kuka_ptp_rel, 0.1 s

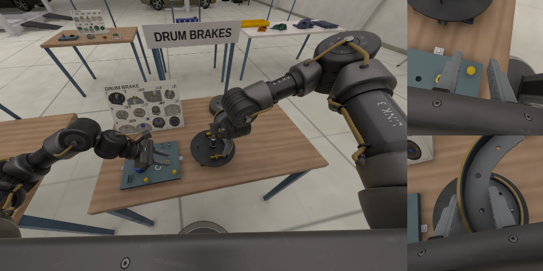R joints 102 12 -114 121 -70 -44 5, 551 -75 182, 67 15 -73, 21 -98 0, 37. L joints 45 51 -50 129 -66 -8 -108, 413 152 134, 13 -68 -72, -98 -19 0, 35. Torso joints 823. Base. Head -1 51. Camera 126 -1 645, 63 -1 -78, -2 -100 0

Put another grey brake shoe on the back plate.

R: PTP_REL {A1 -2.08, A2 -0.93, A3 0.28, A4 0.17, A5 1.93, A6 -1.93, A7 -3.73}
R: GRIP(27.4)
L: PTP_REL {A1 -0.03, A2 -0.03, A3 -0.02, A4 -0.03, A5 0.01, A6 -0.05, A7 -0.04}
